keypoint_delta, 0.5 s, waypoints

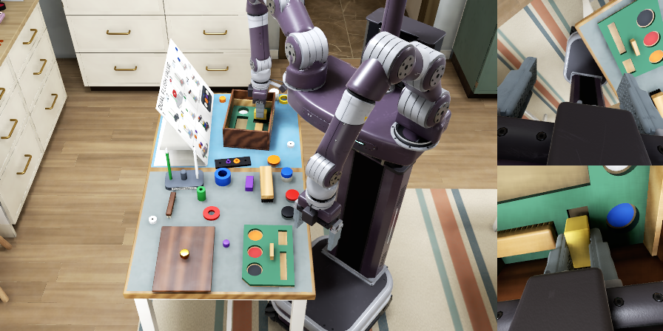R 39 1305 1603, 0 100 -1, 13 1 99, 23. L 162 1073 842, 0 100 0, -74 0 67, 94. Base. Camera 2190, 0 70 71, 100 0 0

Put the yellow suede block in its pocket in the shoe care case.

R499502500501500506499500493 L500500500 B500500500
